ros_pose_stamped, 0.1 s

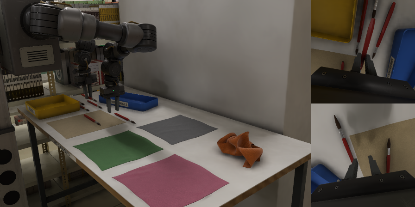R 405 -45 59, 2 9 -100, -100 2 -2, 32. L 391 197 79, 6 0 -100, 100 -1 6, 13. Base. Camera -282 -1322 514, 57 77 -29, 80 -60 -4
right_pose: {position: {x: 0.4052, y: -0.0455, z: 0.0587}, orientation: {x: -0.701, y: 0.712, z: 0.026, w: 0.039}}
right_gripper: {position: 0.0319}
left_pose: {position: {x: 0.3908, y: 0.1970, z: 0.0791}, orientation: {x: 0.710, y: 0.703, z: 0.019, w: 0.022}}
left_gripper: {position: 0.0130}
base: {forward: 0.0000, left: 0.0000, turn_left: 0.000}

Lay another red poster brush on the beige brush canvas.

right_pose: {position: {x: 0.4457, y: -0.0666, z: 0.0526}, orientation: {x: -0.702, y: 0.713, z: 0.000, w: 0.004}}
left_pose: {position: {x: 0.3626, y: 0.1488, z: 0.0760}, orientation: {x: 0.712, y: 0.701, z: 0.021, w: 0.023}}
left_gripper: {position: 0.0087}
